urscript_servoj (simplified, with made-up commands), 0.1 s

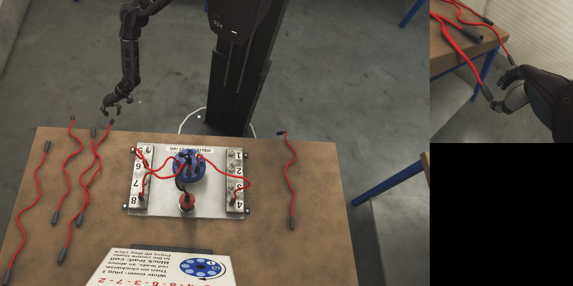R joints 23 46 -82 62 -16 -39 150, 408 -372 782, 24 11 -96, 61 -79 7, 34, tips 12 16 104, 20 62 105, 5 62 105, -8 33 53, -18 33 47. Torso joints 873. Base. Camera 877 329 2069, -42 -16 -90, -51 85 8
servoj([0.4050, 0.8000, -1.4274, 1.0829, -0.2810, -0.6878, 2.6093])
rq_move(148)
set_thumb([0.012, 0.016, 0.104])
set_index([0.020, 0.062, 0.105])
set_middle([0.005, 0.062, 0.105])
set_ring([-0.008, 0.033, 0.053])
set_little([-0.018, 0.033, 0.047])
set_torso([0.873])
set_base([0.000, 0.000, 0.0000])

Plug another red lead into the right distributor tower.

servoj([0.4271, 0.8490, -1.4608, 1.1682, -0.2498, -0.7265, 2.6032])
rq_move(147)
set_thumb([0.013, 0.016, 0.104])
set_middle([0.005, 0.063, 0.105])
set_ring([-0.008, 0.034, 0.055])
set_little([-0.018, 0.033, 0.048])
set_torso([0.872])
